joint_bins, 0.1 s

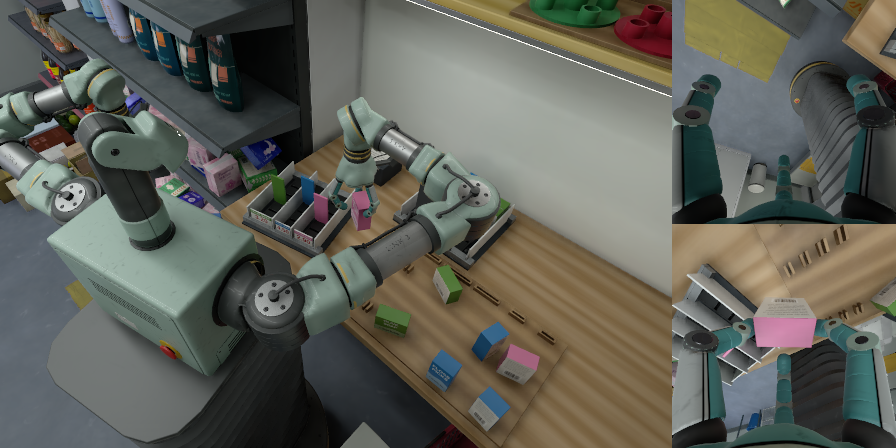R joints 98 35 -86 112 -121 118 23, 446 -140 189, 0 -1 -100, -97 -25 0, 55, tips 0 -40 146, 34 22 147, -23 13 144. L joints 110 89 -87 136 -122 133 -48, 272 401 205, 0 0 -100, 68 -74 0, 142, tips 0 82 147, 71 -41 147, -71 -41 147. Torso joints 383. Base. Camera -200 -450 929, 57 32 -75, 50 -87 1

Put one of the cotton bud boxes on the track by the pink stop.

133 116 127 122 134 127 107 72 128 128 128 128 128 128 128 128 128 128 128 128 128 128 128 128 255 128 128 128 128 128 128 128 128 128 128 128 128 128
